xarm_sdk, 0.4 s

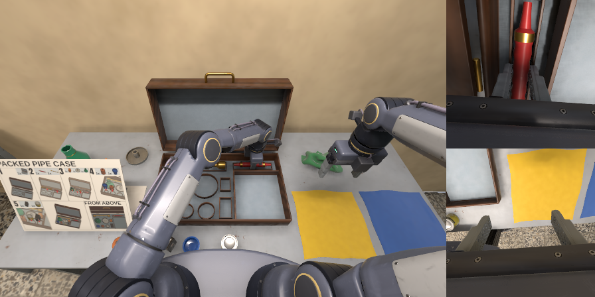R 352 -335 302, 0 0 -100, 0 -100 0, 87. L 563 -137 33, 0 0 -100, -100 0 0, 23. Base. Head 0 52. Camera 49 -2 800, 62 0 -79, 0 -100 0
right.set_servo_cartesian([351.8, -334.7, 301.7, -179.8, -0.1, 0.0])
right.set_gripper_position(672)
left.set_servo_cartesian([563.1, -136.5, 32.9, -179.7, 0.2, -89.9])
left.set_gripper_position(179)
base.move(0.0, 0.0, 0.0)
head.move(0.0, 51.6)

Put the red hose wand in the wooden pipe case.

left.set_servo_cartesian([563.3, -137.0, 28.0, -180.0, 0.0, -89.9])
left.set_gripper_position(129)
base.move(0.0, 0.2, 0.0)
